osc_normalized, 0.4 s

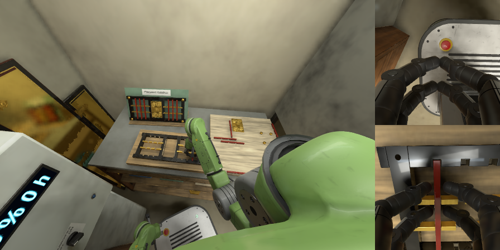R 416 -196 806, 0 0 -100, 47 88 0, 13, tips 18 -14 146, 18 15 146, -18 15 146, -18 -14 146. L 159 157 492, 0 0 -100, 0 -100 0, 0, tips 18 9 146, 18 -4 146, -18 -6 146, -18 7 146. Base. Head -22 50. Camera 102 -29 1497, 59 -24 -77, -38 -92 0

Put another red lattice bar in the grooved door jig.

[-0.005, -0.009, 0.115, 0.000, -0.001, 0.013, 0.76, 0.000, 0.000, 0.000, 0.000, 0.000, 0.000, 0.000, 0.000, 0.000, 0.000, 0.000, 0.000, 0.000, 0.000, 0.000, 0.000, 0.000, 0.000, 1.00, 0.000, 0.000, 0.000, 0.000, 0.000, 0.000, 0.000, 0.000, 0.000, 0.000, 0.000, 0.000, 0.000, 0.000, 0.000, 0.000, 0.000]
